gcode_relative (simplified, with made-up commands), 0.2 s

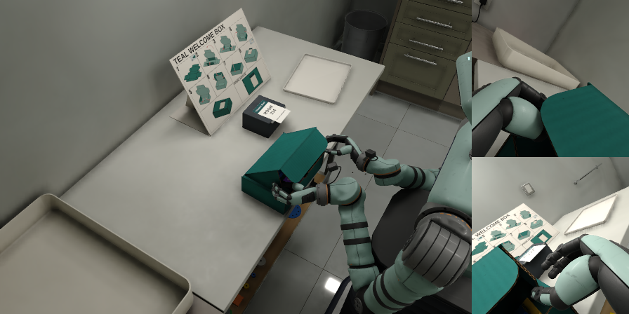R 427 -100 949, 89 43 -14, 43 -90 0, 24, tips 12 20 104, 19 57 105, 3 55 104. L 472 126 951, 98 -12 -16, -12 -99 0, 0, tips 13 -33 104, 18 -43 105, 4 -44 105. Base. Camera 151 791 1860, 39 -56 -73, -82 -57 0

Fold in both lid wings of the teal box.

T1 G91 G1 X-21.6 Y-2.1 Z0.0 A0.1 B0.2 C0.8 S25.5
T1 M100 (thumb) -0.5 2.9 0.8
T1 M100 (index) -0.4 -2.8 0.3
